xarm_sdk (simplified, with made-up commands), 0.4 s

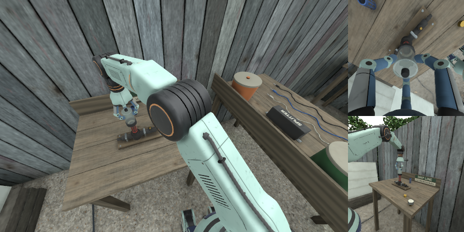R 496 392 235, 0 1 -100, -90 -44 0, 44, tips 0 -30 146, 25 14 146, -26 16 146. Base. Camera 50 202 700, 65 -7 -76, -10 -99 0
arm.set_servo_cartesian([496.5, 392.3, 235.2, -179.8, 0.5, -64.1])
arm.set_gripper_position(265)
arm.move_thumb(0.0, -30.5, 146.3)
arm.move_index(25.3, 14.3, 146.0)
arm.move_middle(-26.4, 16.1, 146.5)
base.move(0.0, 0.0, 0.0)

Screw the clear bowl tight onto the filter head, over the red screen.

arm.set_servo_cartesian([497.1, 391.4, 180.9, -179.8, 0.6, -64.1])
arm.set_gripper_position(176)
arm.move_thumb(0.0, -14.6, 140.7)
arm.move_index(7.4, 4.7, 137.9)
arm.move_middle(-6.5, 3.9, 138.2)
base.move(0.1, 0.0, 0.0)
